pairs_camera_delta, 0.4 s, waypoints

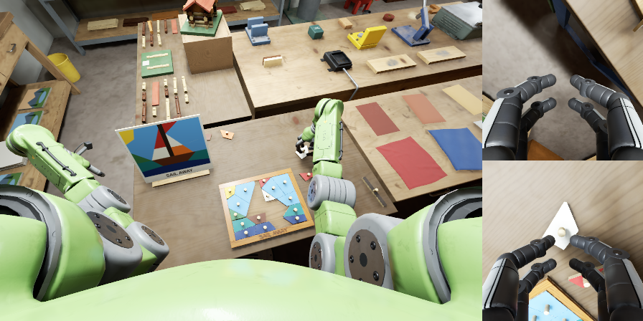R 302 -51 847, -1 47 88, 93 33 -18, 18, tips 18 -17 147, 18 17 146, -18 17 146, -18 -17 146. L -588 63 731, 0 47 88, 87 44 -23, 17, tips 18 17 146, 18 -16 146, -18 -16 146, -18 16 146. Base. Head 0 62. Camera 786, 0 -47 -88

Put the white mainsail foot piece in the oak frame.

R: position x=+0 y=+12 z=+22 rotation rx=+0.2 ry=+0.1 rz=-0.1 grip=-1 thumb thumb_x=+0 thumb_y=+1 thumb_z=-1 index index_x=+0 index_y=-1 index_z=+0 middle middle_x=+0 middle_y=+0 middle_z=+0 ring ring_x=+0 ring_y=+1 ring_z=+0 | L: position x=+0 y=+0 z=+0 grip=+1 thumb thumb_x=+0 thumb_y=+0 thumb_z=+0 index index_x=+0 index_y=+0 index_z=+0 middle middle_x=+0 middle_y=+1 middle_z=+0 ring ring_x=+0 ring_y=+0 ring_z=+0 | base forward=+0 left=+0 turn_left=+0.0 | head pan=+0.1 tilt=-0.2
